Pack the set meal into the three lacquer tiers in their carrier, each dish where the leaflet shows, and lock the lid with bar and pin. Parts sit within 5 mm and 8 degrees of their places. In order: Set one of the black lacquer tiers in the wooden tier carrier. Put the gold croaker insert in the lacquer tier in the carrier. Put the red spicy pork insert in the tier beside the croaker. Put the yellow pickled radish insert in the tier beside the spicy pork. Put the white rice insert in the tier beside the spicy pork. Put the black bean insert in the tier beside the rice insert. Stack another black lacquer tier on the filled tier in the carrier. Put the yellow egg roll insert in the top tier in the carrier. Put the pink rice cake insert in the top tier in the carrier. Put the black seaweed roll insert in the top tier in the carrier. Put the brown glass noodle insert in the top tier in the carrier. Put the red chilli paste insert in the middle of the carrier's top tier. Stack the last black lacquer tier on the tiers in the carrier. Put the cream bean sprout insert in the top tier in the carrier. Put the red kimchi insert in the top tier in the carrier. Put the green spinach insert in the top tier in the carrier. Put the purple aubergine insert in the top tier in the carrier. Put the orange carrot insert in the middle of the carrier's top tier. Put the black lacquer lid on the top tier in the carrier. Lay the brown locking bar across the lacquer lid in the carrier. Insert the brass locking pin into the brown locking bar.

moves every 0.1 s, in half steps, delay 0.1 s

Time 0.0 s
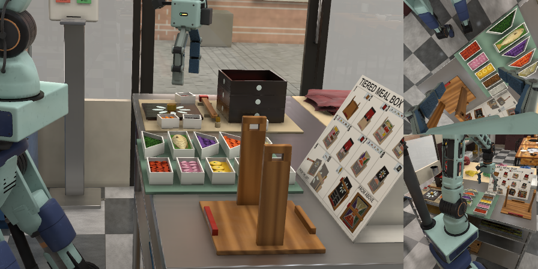C516 R496580632500600500524500597138e418470631

hold
B500502502
B501506508
B502512516
B503519523
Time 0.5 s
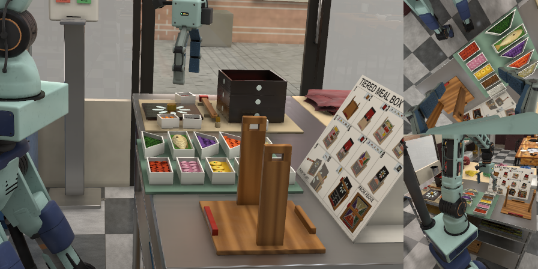C516 R497580635500600501522499598138e419470633

B503525530
B503529535
B503532540
B504534542
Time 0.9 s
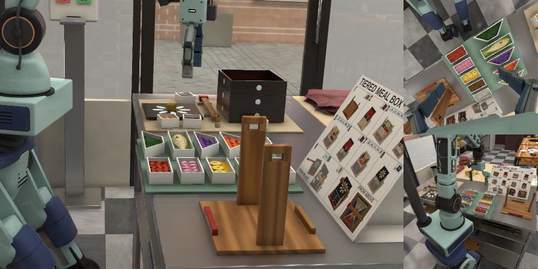C516 R500580656500600500513500599138e422470645

B504535544
B504535543
B504534542
B503531538
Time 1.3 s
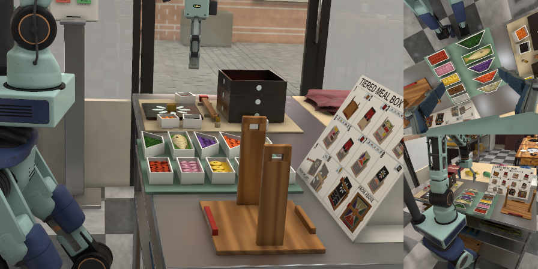C516 R500580686500600500500500600138e425470664

B503527534
B503522528
B502517522
B501511514
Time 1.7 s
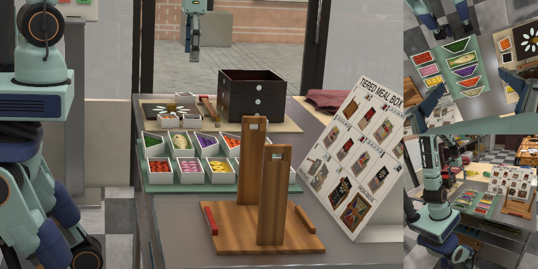C516 R498580707500600500490500599138e425470679

hold
hold
hold
hold
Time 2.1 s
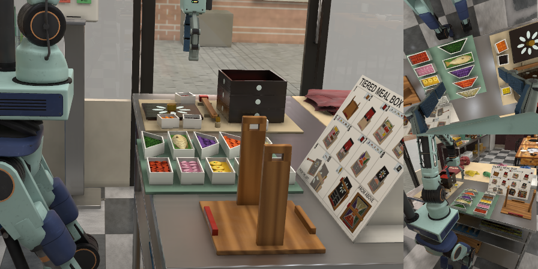C516 R498580710500600500488500599138e425470683

hold
R504502509500494500460
R507506522500486500460
R514512545500476500460
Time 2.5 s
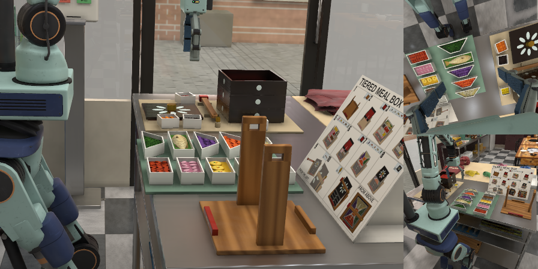C516 R498580712500600500485500599133e425470683

R522514566500464500460
R529518581500454500460
R531522592500450500460
R532522596502448499460
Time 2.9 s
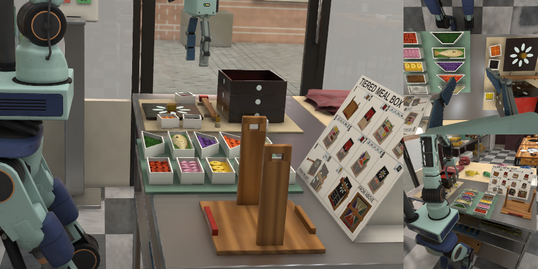C516 R503583727499600500457500590079e434473688

R532522596502446499460
R533522593502446499471
R532522596502446499500
R533522598502446499500
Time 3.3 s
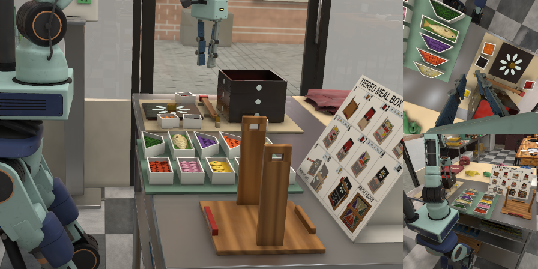C516 R510588747499600499425500566028e446481698

R532522596502448499500
R534522595502448499500
R533522593502448499500
R533522593503446498500
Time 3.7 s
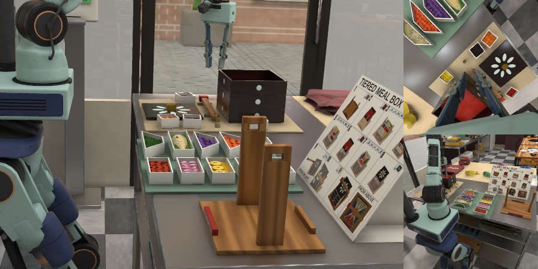C516 R518593768499600499405499531028e458494709

R533522593503446498500
R532520586502452499500
R528518574502460499500
R518512551503472498500
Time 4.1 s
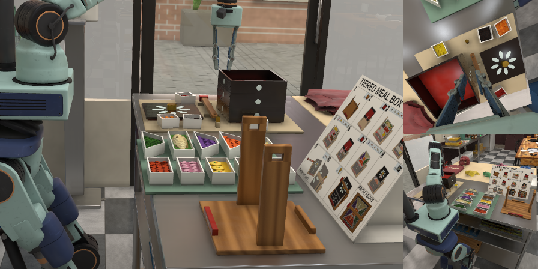C516 R524597787499600499400499493028e466513722

R512506529502484496500
R507500512500492497500
hold
hold
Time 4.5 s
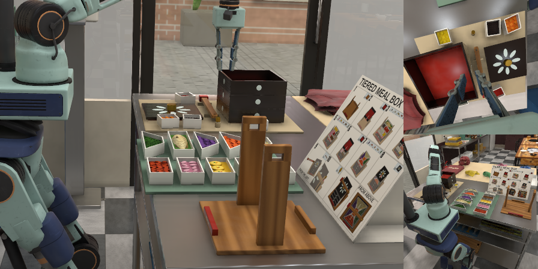C516 R526599793500600499402500481028e468523728

hold
hold
hold
R500514500
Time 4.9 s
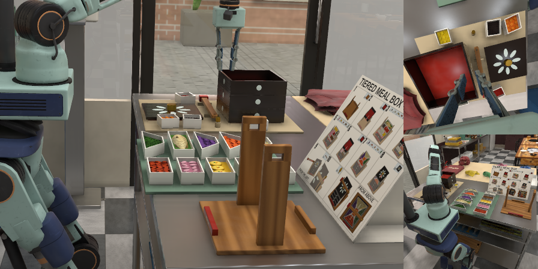C516 R527599793500600500402500481028e468523728

R500528500501500502500
R502540499
R502542499
R499540498
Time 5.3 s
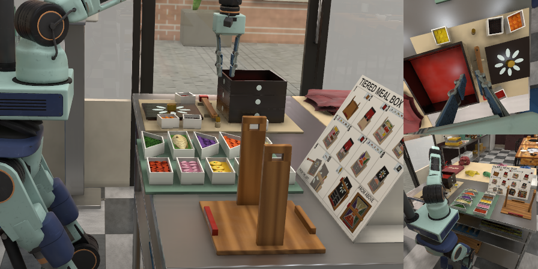C516 R527605793500600500402500481028e469525728

R498532501
R500518500
R500506500
hold
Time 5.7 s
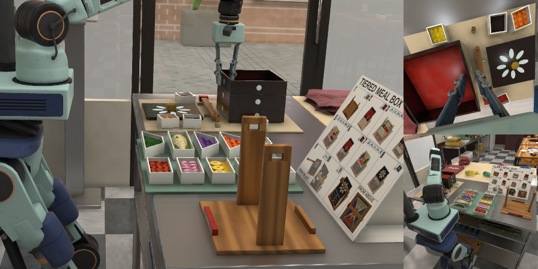C516 R527611793499600500402500482028e469526728

R500498500500500500472
hold
R500500500
hold
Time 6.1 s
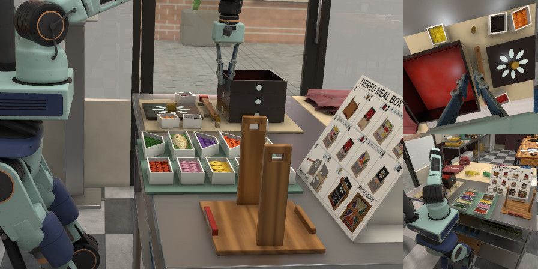C516 R527611793500600500402500482012e469526728

hold
hold
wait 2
R500486500
R498472497
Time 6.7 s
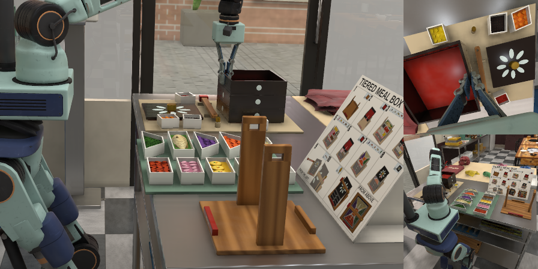C516 R527611793500600500402500481005e469526728

R491460472
R482460443500502497500
R471468409
R463486388
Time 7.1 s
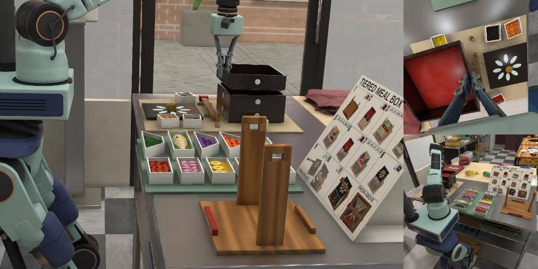C516 R524603785500600500402500482005e468516722

R462496376500502500500
R460500377498504501500
R460502377
R460504377497502500500
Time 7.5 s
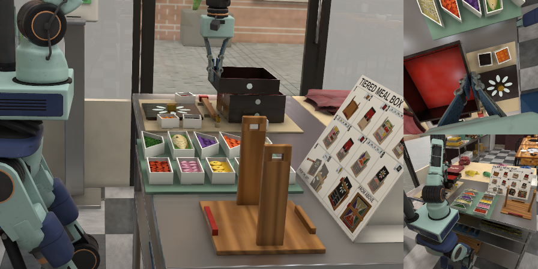C516 R516603758500600501401500485005e461494704

R463506378
R461506379497502500500
R461508379498504501500
R463510380
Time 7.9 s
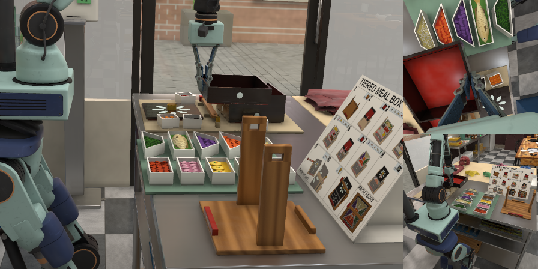C516 R507604731501600501401501486005e452482690

R462512376497502500500
R462510376499502498500
R464510379499504498500
R463510378
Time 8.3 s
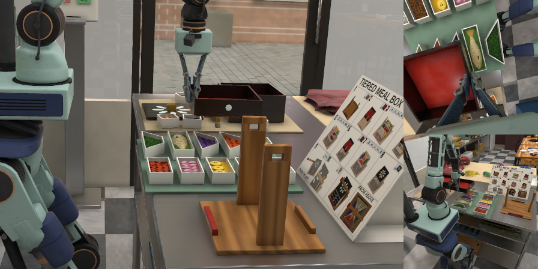C516 R499607705501600501401501488005e443476679

R462512376
R463510378497502500500
R464510379497504500500
R463510380
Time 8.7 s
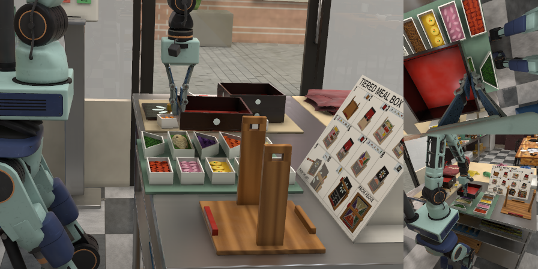C516 R490610679501600501401501490005e435472671

R462510376499504498500
R463510378
R465512376497502500500
R465512376497502500500
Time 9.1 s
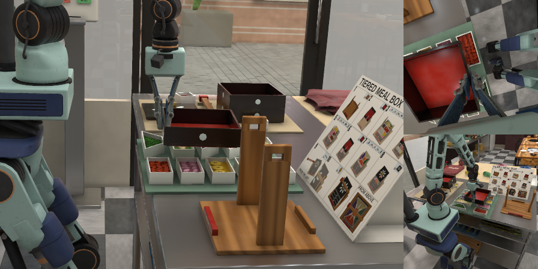C516 R482612652501600501400501492005e431472663

R469510378497504500500
R472510376499504498500
R479512376
R487512372497502500500
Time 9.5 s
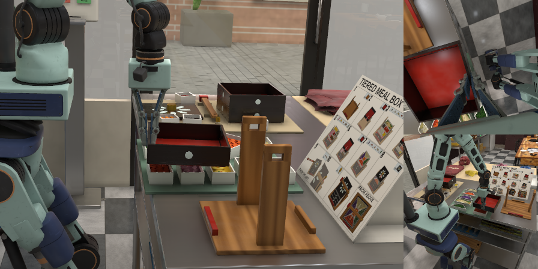C516 R475615625501600502400501494005e431473653

R498512374497504500500
R507512372
R512514373498502497500
R516514378498502497500
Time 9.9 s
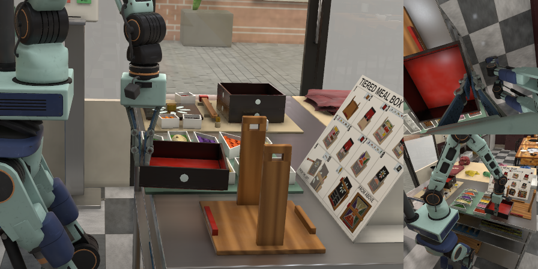C516 R474618598500600502400500496005e434480638

R519514386498502497500
R521514402498502497500
R518510431498502497500
R514504459e512520483
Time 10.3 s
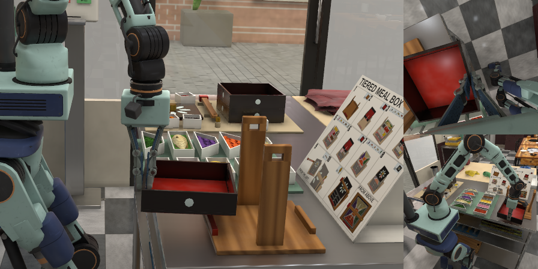C516 R478622574501600501400501497005e437490624

R508500484
hold
R500498500
hold
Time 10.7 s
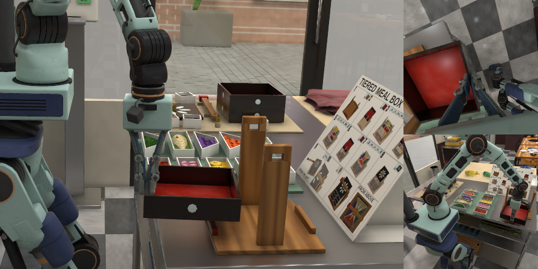C516 R479622571501600500400501497005e439493621

R503500500500500497500
R514502502
R525502504502500496500
R532502509
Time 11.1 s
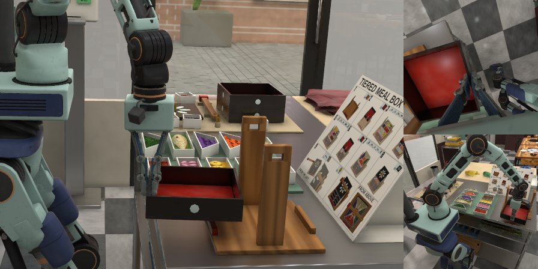C516 R481623571502600501400502497005e439493621

R533502510
R534504505499496498500
R537506492499490498500
R552512486500486497500
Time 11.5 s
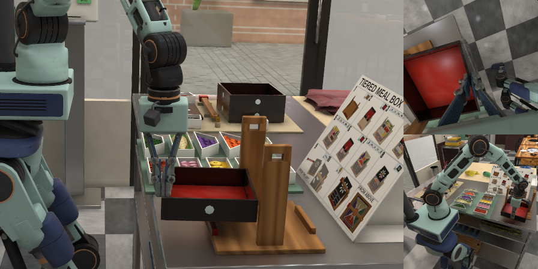C516 R488624572502600501400502495005e443495621

R570516487500488497500
R585518496498492497500
R592516506498496497500
R580510510
